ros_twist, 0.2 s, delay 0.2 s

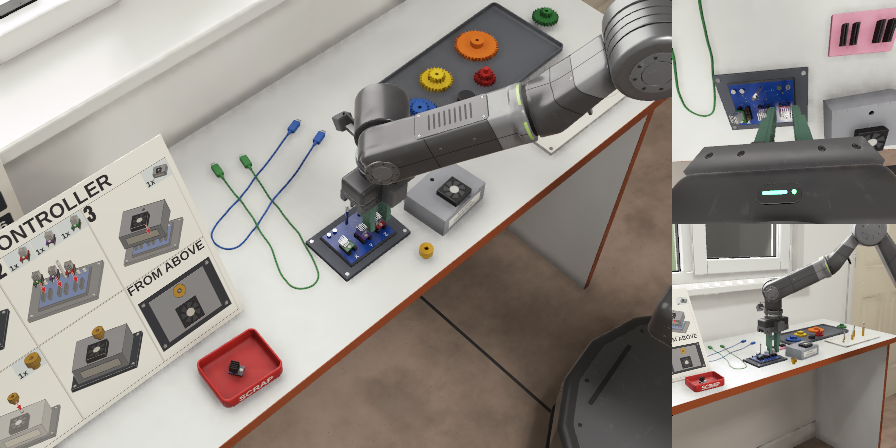R 578 304 778, 0 0 -100, -17 -99 0, 22. Camera 64 1062 1980, 37 -47 -80, -79 -61 0

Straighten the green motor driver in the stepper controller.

twist: {linear: {x: -0.002, y: 0.005, z: 0.080}, angular: {x: -0.07, y: 0.01, z: 0.00}}
gripper: {position: 0.022}
